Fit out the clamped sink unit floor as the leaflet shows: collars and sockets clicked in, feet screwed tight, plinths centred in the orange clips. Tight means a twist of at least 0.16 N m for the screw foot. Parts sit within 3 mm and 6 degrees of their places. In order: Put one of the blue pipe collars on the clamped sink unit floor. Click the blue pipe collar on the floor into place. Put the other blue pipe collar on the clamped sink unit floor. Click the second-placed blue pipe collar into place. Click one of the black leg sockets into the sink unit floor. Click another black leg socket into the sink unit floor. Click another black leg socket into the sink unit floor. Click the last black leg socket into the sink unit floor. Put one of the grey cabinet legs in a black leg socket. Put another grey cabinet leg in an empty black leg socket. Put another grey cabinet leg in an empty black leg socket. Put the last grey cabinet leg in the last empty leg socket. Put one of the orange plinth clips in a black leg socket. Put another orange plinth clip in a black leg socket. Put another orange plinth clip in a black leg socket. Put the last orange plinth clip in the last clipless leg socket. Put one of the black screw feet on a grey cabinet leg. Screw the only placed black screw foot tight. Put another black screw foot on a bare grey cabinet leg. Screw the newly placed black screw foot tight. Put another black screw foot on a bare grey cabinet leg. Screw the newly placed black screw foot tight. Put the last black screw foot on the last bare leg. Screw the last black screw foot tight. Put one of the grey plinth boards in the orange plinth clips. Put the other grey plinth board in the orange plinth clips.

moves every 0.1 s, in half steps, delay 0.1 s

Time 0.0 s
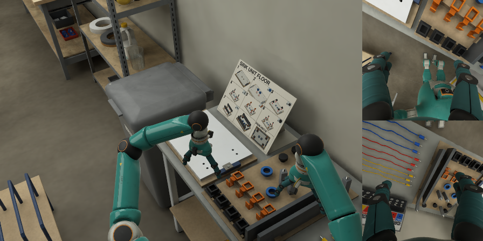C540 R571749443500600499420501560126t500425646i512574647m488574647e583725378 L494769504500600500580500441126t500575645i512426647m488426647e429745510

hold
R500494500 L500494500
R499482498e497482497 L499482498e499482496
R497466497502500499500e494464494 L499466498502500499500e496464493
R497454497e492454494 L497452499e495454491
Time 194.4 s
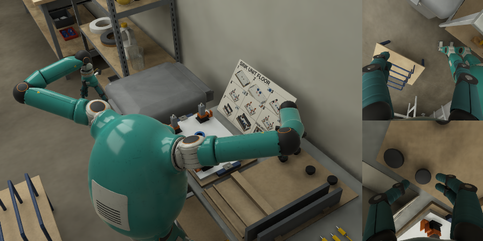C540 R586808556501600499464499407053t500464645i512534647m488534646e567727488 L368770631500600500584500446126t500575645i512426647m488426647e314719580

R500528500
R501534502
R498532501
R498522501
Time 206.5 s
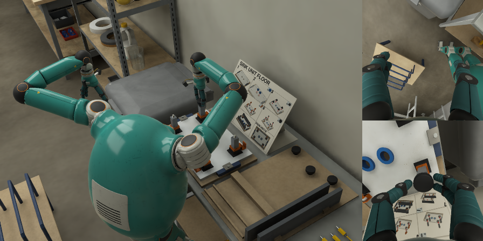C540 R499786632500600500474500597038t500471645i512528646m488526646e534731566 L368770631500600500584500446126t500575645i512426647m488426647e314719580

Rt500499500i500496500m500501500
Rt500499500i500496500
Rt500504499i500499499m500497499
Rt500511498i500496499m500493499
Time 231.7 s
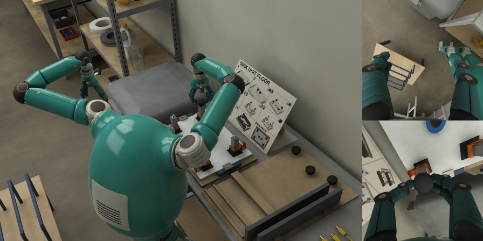C540 R499787632500600500401500485032t500475645i512524646m488524646e531720565 L368770631500600500584500446126t500575645i512426647m488426647e314719580

R500500500500520500500
R500500500500508500500
hold
hold
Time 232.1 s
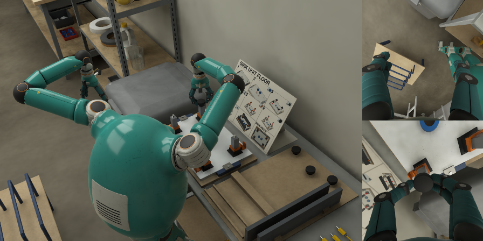C540 R499787632500600500400500497032t500475645i512524646m488524646e531720565 L368770631500600500584500446126t500575645i512426647m488426647e314719580

Rt500512497i500491498m500490498
Rt500499500i500499500m500499500
Rt500499500i500501500m500501500
Rt500498500i500503500m500503500
Rt500497500i500504500m500504500
Rt500493500i500508500m500507500
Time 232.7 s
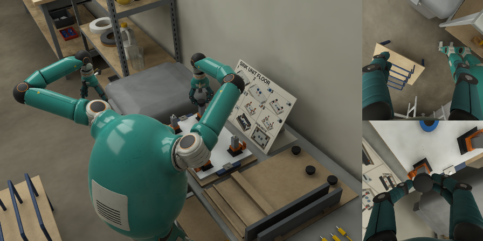C540 R499787632500600500400500498037t500472645i512527646m488527647e531720565 L368770631500600500584500446126t500575645i512426647m488426647e314719580

hold
hold
hold
hold
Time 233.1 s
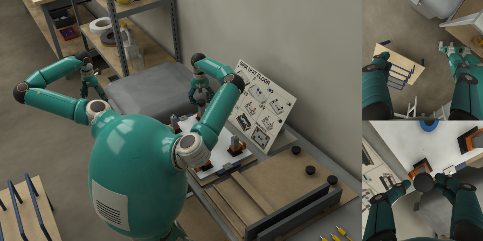C540 R499787632500600500400500498050t500466645i512533646m488533647e531720565 L368770631500600500584500446126t500575645i512426647m488426647e314719580

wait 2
R500488500
R502472499
R504444499
R505420494
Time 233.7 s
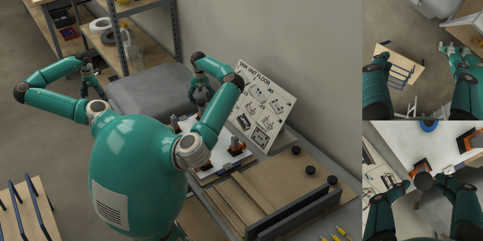C540 R499785632500600500400500498051t500466645i512534646m488533647e531719565 L368770631500600500584500446126t500575645i512426647m488426647e314719580

R513400488500496500500
R525390480500492500500
R542392466500486500500
R559402454497482499500
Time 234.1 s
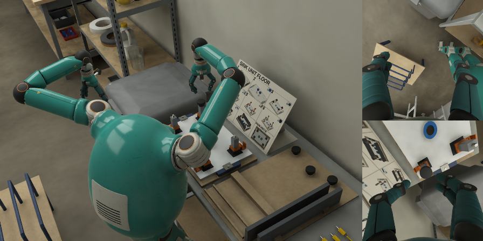C540 R502764630500600501400500495051t500466645i512534646m488533647e531709561 L368770631500600500584500446126t500575645i512426647m488426647e314719580

R574424441497478499500
R584444434500474500500
R593464427500472500500e560488423
R598480424497472499500t500498500i500501500m500501500e557494420
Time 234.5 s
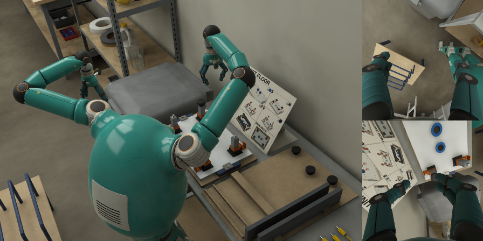C540 R520746616500600501403500476051t500466645i512534646m488533647e544702544 L368770631500600500584500446126t500575645i512426647m488426647e314719580

R599494421497472499500
R599500421498470501500
R600498423498470501500m500501500
R600502423497470499500
